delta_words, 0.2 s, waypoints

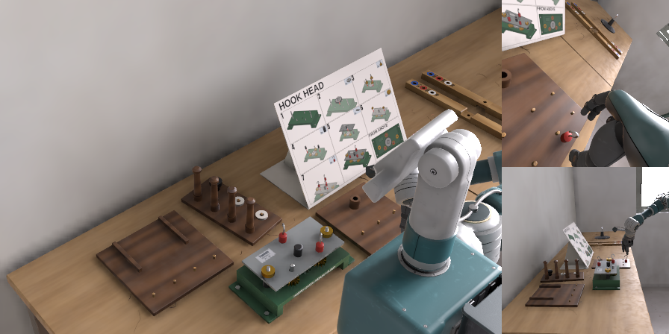R 414 1211 1230, 0 100 0, 62 0 78, 57, tips 15 11 124, 24 83 125, 6 83 125, -10 40 66, -21 39 59. Base. Camera 1300, 1 65 76, 100 -2 0

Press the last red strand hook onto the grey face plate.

R right 1 down 1 tipaway 0 open 1t500500500i500500500m500500500l499500500
